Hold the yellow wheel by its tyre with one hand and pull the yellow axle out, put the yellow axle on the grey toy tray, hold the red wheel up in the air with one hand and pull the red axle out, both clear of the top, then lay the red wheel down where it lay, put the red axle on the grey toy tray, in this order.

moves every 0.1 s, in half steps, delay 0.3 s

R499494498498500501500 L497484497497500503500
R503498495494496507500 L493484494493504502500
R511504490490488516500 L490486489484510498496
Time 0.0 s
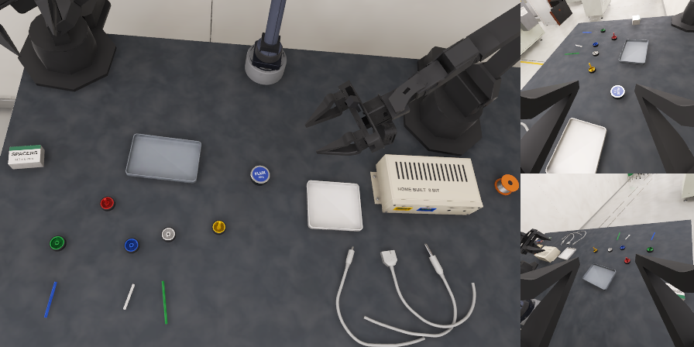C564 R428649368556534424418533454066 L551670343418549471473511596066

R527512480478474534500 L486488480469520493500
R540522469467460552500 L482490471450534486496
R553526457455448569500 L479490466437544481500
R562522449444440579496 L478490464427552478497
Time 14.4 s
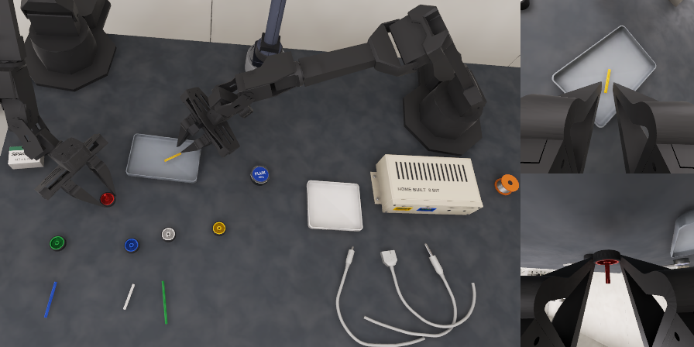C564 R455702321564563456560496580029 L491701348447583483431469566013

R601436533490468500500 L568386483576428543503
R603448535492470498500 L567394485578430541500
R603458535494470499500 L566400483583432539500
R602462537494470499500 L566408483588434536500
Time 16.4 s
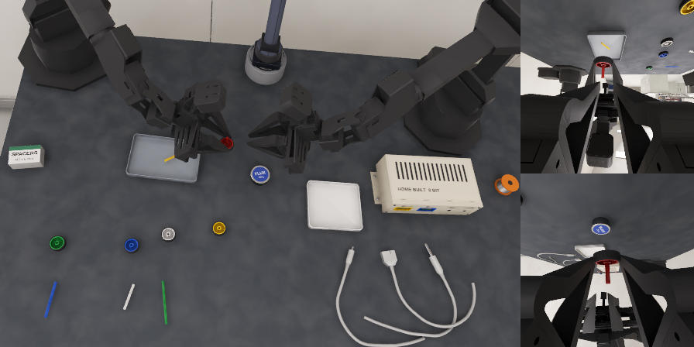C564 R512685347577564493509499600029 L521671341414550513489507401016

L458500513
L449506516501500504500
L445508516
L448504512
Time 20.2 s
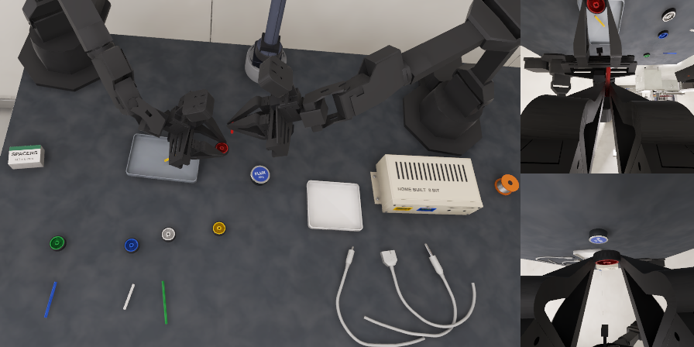C564 R509693348581558494510497599029 L512661342415552508492504400003

R373490437498536501500 L476514505399544482500
R372492441498536501500 L463518510398548478500
R374492443498536501500 L451524507402552472500
R373496445498536501500 L446524503403556468500
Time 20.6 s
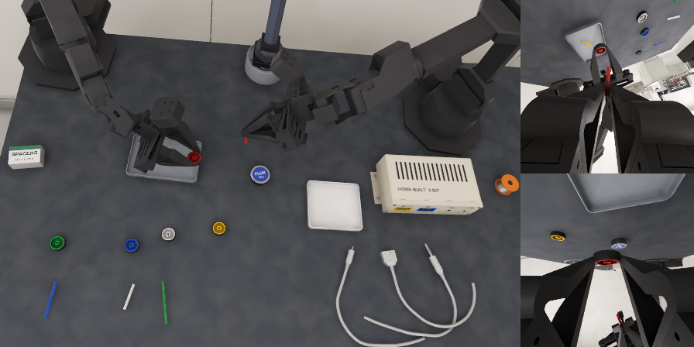C564 R494692340578559480526497596029 L517664340419559498478467408003

R375504447500534502500 L440524502406560463500
R379514448501534502500 L438524502409562460500
R392526452502530500500 L438528502416564457500
R411540460502526500500 L437530503420568456500
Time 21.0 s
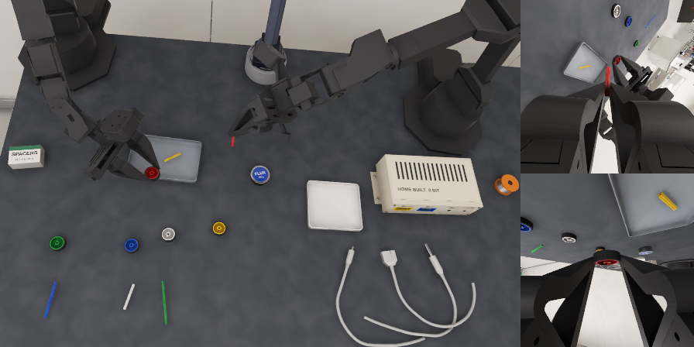C564 R474694331571561466545497589029 L512672342428568486448434446003

R444552474 L436534503425570453500
R472554487 L436536503432572451500
R491546494 L439542506438574450500
R499534498 L443548505446572450500
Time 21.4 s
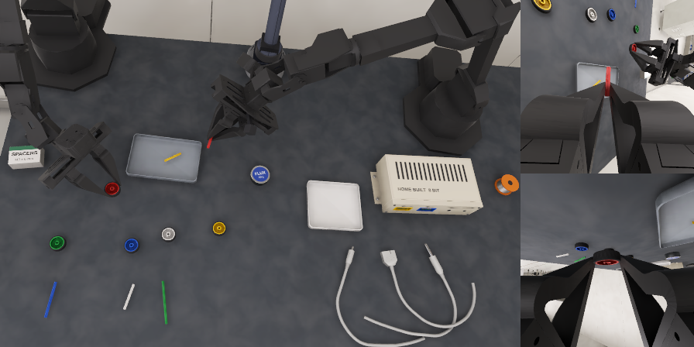C564 R456698323564563455560497580029 L503680342440577476421439503003

R499522498 L453550505455566456500
R499514498 L462548503465554465500
R499510496 L473534502477540476500
R499510496 L480516499484526488500
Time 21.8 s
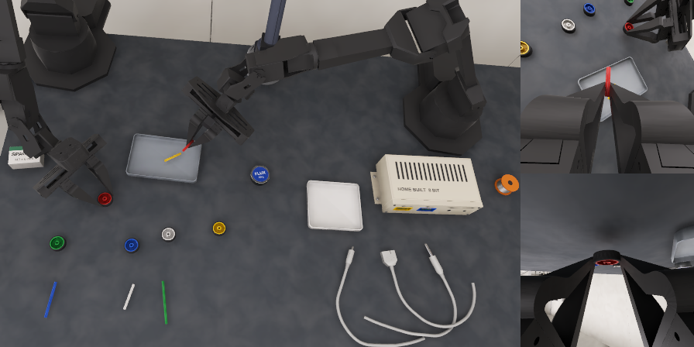C564 R453707322562564454562496578029 L495691343454584470420475554003

L484496498
hold
hold
L487472501497502505500
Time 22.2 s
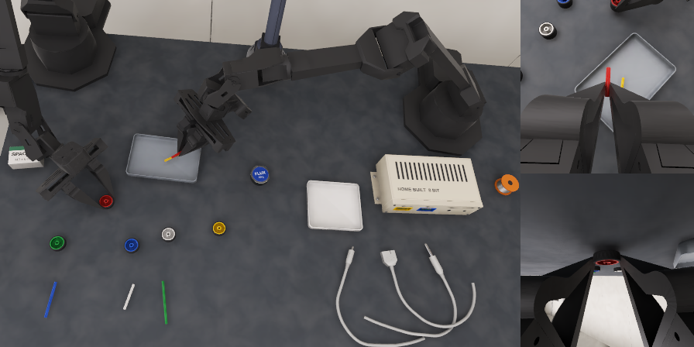C564 R452710322562564454563496578029 L491702343463587469434499575003

hold
L489472502
R499496498498500500521 L490474500
L493490494499502504500
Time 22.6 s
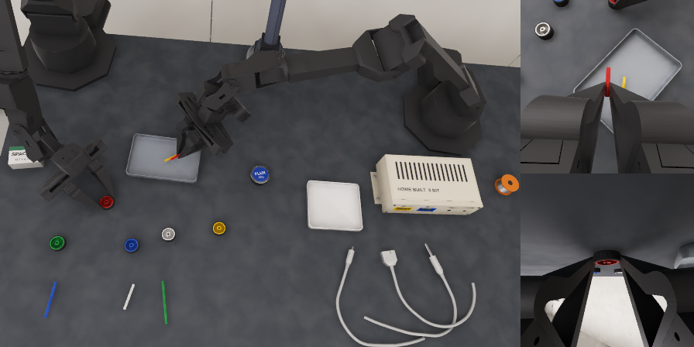C564 R453711322562563454563496578029 L491703343463587468436501576003

L497508489
R495496495498502500500 L497520487499500504500
R494492492 L497526485
R492478492 L497518487499498504500
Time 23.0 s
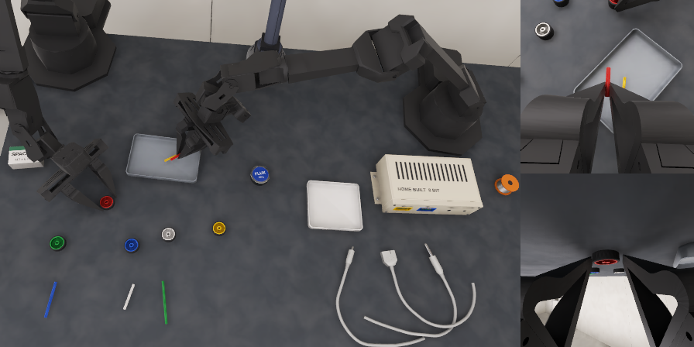C564 R453711322562563454562495578040 L491704343463588468436501577003

R487460493496504501500 L496508491
R482432500 L496500493
R478408507 L498496493
R474398521
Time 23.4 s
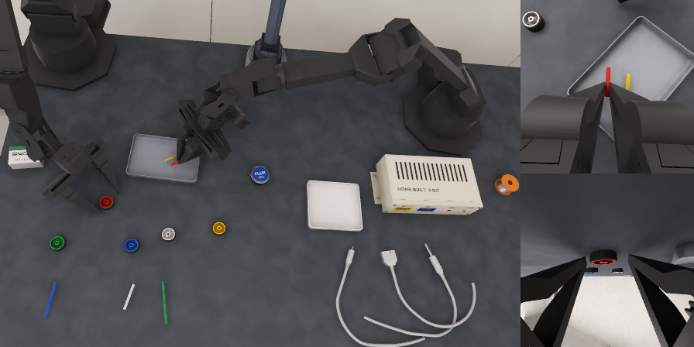C564 R453711323563563455562495578050 L491710342463588469436501577003

R470396530 L496486493499498504510
R467404535
R465416535 L496482493
R471434528
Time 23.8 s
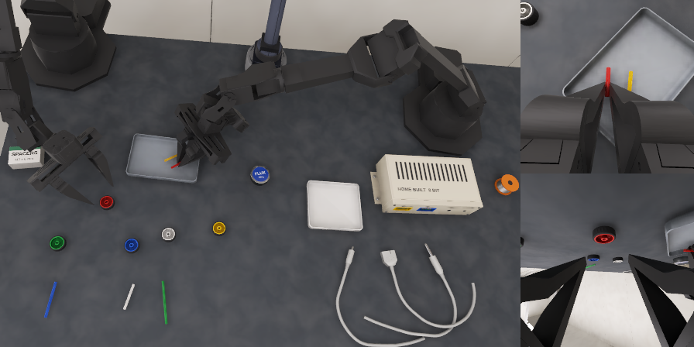C564 R450701324562563453563495577050 L491712342463588469436501577003

R477452519498500501500
R487468511
hold
hold
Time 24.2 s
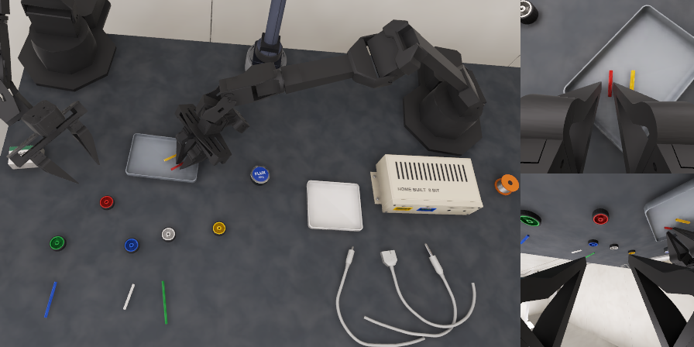C564 R446688329562563453563496577050 L491713342464588469436501577014

hold
L492450498498500508500
L491418502498502510510
L504384501
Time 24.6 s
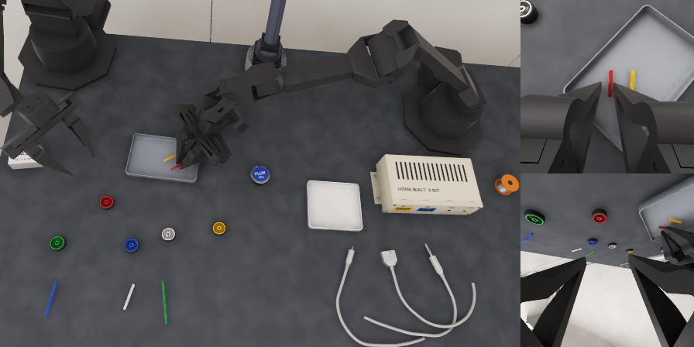C564 R444686331562564454563496578050 L491713342464588469436501577013

L519352496497500512518
L534340494
L545348492498500510514
L547368491
L543388492498500508504
